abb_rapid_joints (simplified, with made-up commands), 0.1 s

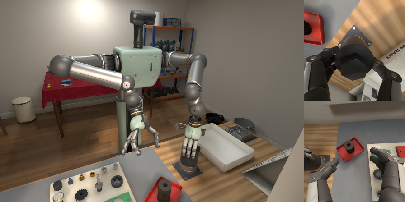R joints 104 47 -110 117 -58 -34 -118, 628 -203 219, 67 3 -75, 4 -100 -1, 79, tips 0 -49 145, 23 47 147, 0 47 147, -23 102 129. L joints 102 1 -122 60 -67 24 99, 646 40 139, 2 0 -100, -61 79 -1, 83, tips 0 50 145, 23 -44 146, 0 -50 146, -23 -45 147. Torso joints 761. Base. Camera 1136 -472 710, -80 44 -42, 46 88 5
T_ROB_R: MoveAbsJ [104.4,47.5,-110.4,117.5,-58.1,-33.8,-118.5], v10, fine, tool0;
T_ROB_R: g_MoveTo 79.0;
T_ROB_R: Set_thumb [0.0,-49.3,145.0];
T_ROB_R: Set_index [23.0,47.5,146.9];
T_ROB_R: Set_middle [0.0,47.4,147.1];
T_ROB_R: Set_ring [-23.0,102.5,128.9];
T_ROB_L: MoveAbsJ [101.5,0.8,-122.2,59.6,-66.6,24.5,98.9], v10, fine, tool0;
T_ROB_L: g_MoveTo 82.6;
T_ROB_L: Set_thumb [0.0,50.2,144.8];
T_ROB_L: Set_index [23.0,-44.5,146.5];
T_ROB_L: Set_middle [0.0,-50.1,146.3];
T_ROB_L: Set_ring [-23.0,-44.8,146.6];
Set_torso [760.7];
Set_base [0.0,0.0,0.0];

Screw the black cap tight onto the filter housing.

T_ROB_R: MoveAbsJ [104.0,47.5,-110.6,117.3,-57.6,-34.2,-118.8], v20, fine, tool0;
T_ROB_R: g_MoveTo 79.6;
T_ROB_R: Set_thumb [0.0,-49.7,145.0];
T_ROB_R: Set_index [23.0,47.8,146.9];
T_ROB_R: Set_middle [0.0,47.7,147.1];
T_ROB_R: Set_ring [-23.0,103.0,128.7];
T_ROB_L: MoveAbsJ [103.8,-1.5,-129.3,60.0,-61.0,30.3,75.1], v300, fine, tool0;
T_ROB_L: g_MoveTo 68.2;
T_ROB_L: Set_thumb [0.0,7.4,135.0];
T_ROB_L: Set_index [23.0,-19.9,143.5];
T_ROB_L: Set_middle [0.0,-24.5,144.3];
T_ROB_L: Set_ring [-23.0,-20.3,143.6];
Set_torso [763.9];
Set_base [0.0,-0.1,0.0];
